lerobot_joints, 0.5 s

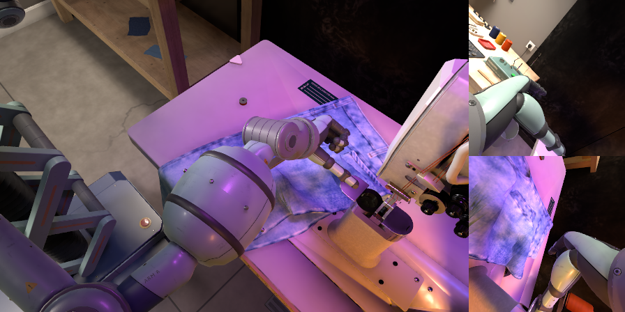R joints 11 74 -8 99 47 -48 -44, 564 -594 159, 40 -71 -58, 75 62 -24, 74, tips 6 -17 120, 15 100 126, 6 44 74, -10 40 67. L joints 43 21 -26 139 13 -92 115, 535 81 386, 59 -77 -25, -78 -62 6, 96, tips 15 12 123, 21 -106 124, 4 -106 125, -13 -107 122. Torso joints 356. Camera 193 -689 685, 37 39 -84, 72 -69 -1
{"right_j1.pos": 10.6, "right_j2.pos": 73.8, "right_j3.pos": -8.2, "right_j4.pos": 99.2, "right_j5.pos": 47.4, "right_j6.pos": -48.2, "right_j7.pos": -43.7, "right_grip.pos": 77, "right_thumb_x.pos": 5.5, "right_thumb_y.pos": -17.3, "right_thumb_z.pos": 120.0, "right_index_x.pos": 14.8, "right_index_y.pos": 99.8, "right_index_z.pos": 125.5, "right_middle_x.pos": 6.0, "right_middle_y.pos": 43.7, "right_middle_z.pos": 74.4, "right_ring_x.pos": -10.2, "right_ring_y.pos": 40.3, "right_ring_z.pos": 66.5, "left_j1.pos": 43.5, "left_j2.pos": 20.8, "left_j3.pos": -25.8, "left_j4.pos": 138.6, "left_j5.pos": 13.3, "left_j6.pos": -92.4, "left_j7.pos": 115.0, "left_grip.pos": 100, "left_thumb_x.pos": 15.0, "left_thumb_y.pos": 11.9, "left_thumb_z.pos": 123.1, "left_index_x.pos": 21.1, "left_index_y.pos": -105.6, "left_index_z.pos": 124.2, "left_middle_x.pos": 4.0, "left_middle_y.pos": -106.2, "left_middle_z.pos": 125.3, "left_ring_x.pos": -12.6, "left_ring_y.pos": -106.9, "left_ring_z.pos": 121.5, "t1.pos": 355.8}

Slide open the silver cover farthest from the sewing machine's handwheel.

{"right_j1.pos": 11.9, "right_j2.pos": 74.3, "right_j3.pos": -7.1, "right_j4.pos": 103.2, "right_j5.pos": 47.7, "right_j6.pos": -51.0, "right_j7.pos": -40.3, "right_grip.pos": 47, "right_thumb_x.pos": 15.4, "right_thumb_y.pos": 7.1, "right_thumb_z.pos": 124.2, "right_index_x.pos": 15.0, "right_index_y.pos": 85.2, "right_index_z.pos": 125.3, "right_middle_x.pos": 5.9, "right_middle_y.pos": 43.4, "right_middle_z.pos": 74.7, "right_ring_x.pos": -10.2, "right_ring_y.pos": 39.6, "right_ring_z.pos": 67.2, "left_j1.pos": 43.5, "left_j2.pos": 20.8, "left_j3.pos": -25.8, "left_j4.pos": 138.7, "left_j5.pos": 13.4, "left_j6.pos": -92.4, "left_j7.pos": 115.0, "left_grip.pos": 100, "left_thumb_x.pos": 15.0, "left_thumb_y.pos": 11.9, "left_thumb_z.pos": 123.1, "left_index_x.pos": 21.1, "left_index_y.pos": -105.6, "left_index_z.pos": 124.2, "left_middle_x.pos": 4.0, "left_middle_y.pos": -106.2, "left_middle_z.pos": 125.3, "left_ring_x.pos": -12.6, "left_ring_y.pos": -106.9, "left_ring_z.pos": 121.5, "t1.pos": 355.8}
